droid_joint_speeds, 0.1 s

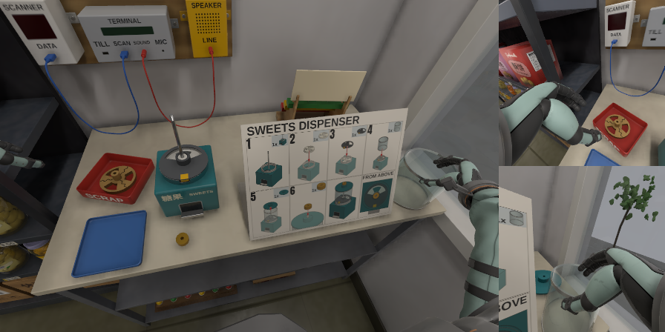R joints -11 19 54 128 50 -72 59, 318 -591 157, 65 -5 -76, 36 -86 36, 52, tips 13 7 104, 18 71 105, 3 71 105. L joints 54 72 -29 132 84 -111 154, 500 239 279, 40 -41 -82, -70 -71 1, 46, tips 13 -10 105, 18 -68 105, 3 -69 105. Torso joints 245. Base. Head -19 42. Camera 134 -28 568, 61 -24 -75, -32 -95 4

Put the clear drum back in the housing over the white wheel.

[0.00, -0.06, -0.04, -0.05, -0.06, 0.11, -0.09, 0.41, -0.001, 0.040, 0.003, 0.001, -0.039, 0.000, 0.000, -0.032, 0.000, 0.00, 0.00, 0.00, 0.00, 0.00, 0.00, 0.00, 0.43, 0.000, 0.000, 0.000, 0.000, 0.000, 0.000, 0.000, 0.000, 0.000, 0.000, 0.000, 0.000, 0.00, 0.00, 0.00]
